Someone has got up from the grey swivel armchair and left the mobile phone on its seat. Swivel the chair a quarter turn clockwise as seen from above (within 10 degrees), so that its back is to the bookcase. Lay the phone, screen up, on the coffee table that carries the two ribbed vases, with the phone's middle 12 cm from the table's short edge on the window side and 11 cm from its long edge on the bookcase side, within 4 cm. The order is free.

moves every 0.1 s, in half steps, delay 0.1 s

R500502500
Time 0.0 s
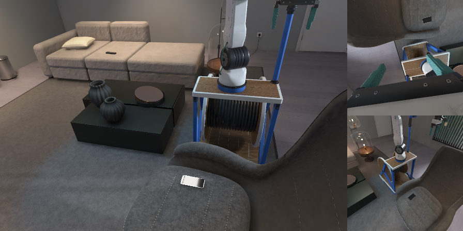C534 R609556467500600500403500526110

R496512493500498500500
R492526481500494500500
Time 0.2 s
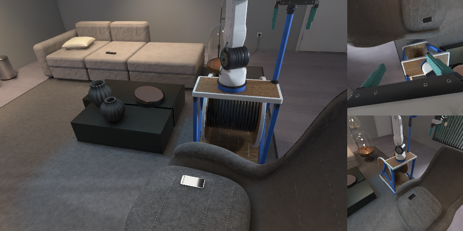C534 R609556467500600500403500526110

R484546466500490500500
R475562456500486500500
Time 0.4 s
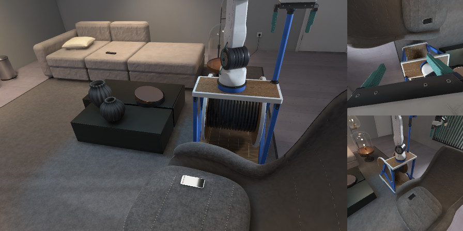C534 R608559464500600500403500523110

R469574448500482500500
R462582446500482500500
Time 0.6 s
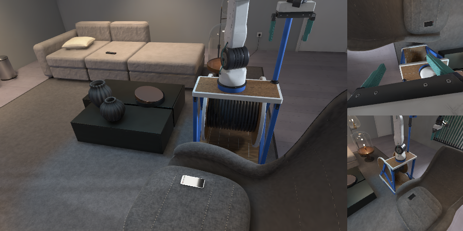C534 R605567459500600500401500517110

R457584450500482500500
R455586454498480501500
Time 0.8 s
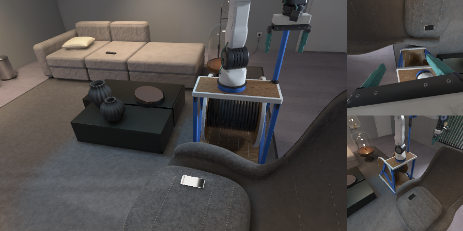C534 R600576453500600501400500510110

R452586459498480501500
R450586464498482501500
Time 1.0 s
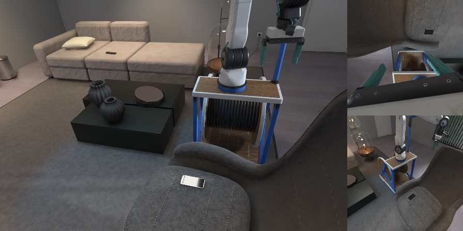C534 R595585448500600500400500502110

R448588471498482501500
R447588475500480500500
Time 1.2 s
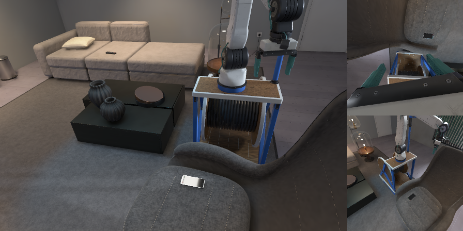C534 R590595444500600500400500495110

R445588479500480500500
R443588483498480501500
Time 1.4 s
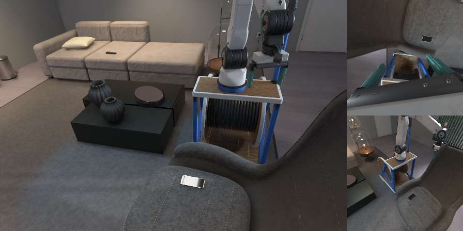C534 R584604441500600500401500487110

R443590489498480501500
R442590494500480500500
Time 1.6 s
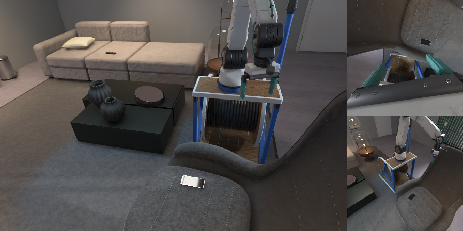C534 R577614440500600500402500479110

R442590500500480500500
R441588505498482501500
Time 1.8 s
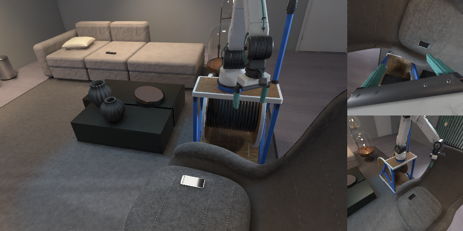C534 R571624439500600500404500471110

R443588510498482501500
R442588515500480500500
